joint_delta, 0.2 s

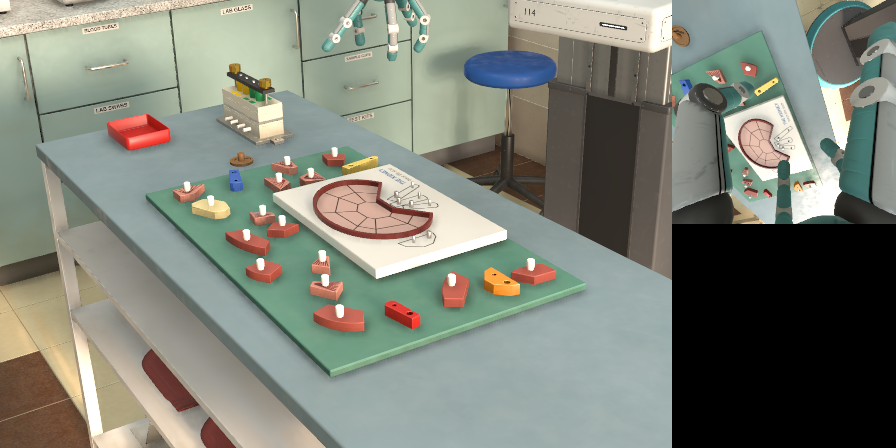R joints 24 10 124 0 45 -114, 441 -170 1098, 0 0 -100, 0 100 0, 105, tips 0 -66 147, 113 -37 129, 34 47 147, -34 47 147, -113 -37 129. Torso joints 800. Base. Camera 1762 1108 1586, -61 -67 -42, -72 69 -4

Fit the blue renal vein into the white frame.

R500500500500500500482t500508500i500500500m493491500r507491500l500500500
